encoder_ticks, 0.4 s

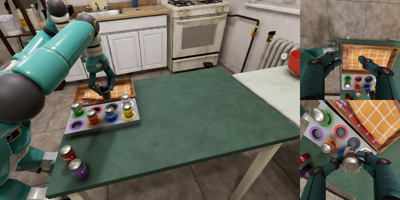R joints 152 40 -82 77 116 -99 27, 522 25 143, -1 0 -100, 71 71 -1, 30, tips 0 -23 145, 12 24 146, -12 23 146. L joints 145 98 -65 120 -53 113 64, 382 282 179, 0 0 -100, 100 1 0, 40, tips 0 29 145, 12 -28 147, -12 -28 146. Torso joints 221. Base. Camera 621 -524 480, 12 78 -61, 98 -20 -6
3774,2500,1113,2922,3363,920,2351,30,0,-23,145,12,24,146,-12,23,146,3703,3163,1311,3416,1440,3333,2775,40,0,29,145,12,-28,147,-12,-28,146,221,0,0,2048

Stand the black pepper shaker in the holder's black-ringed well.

3746,2474,1106,2929,3339,956,2368,15,0,-11,141,12,13,143,-12,12,144,3702,3163,1311,3416,1440,3332,2774,40,0,29,146,12,-28,147,-12,-28,147,222,0,0,2048
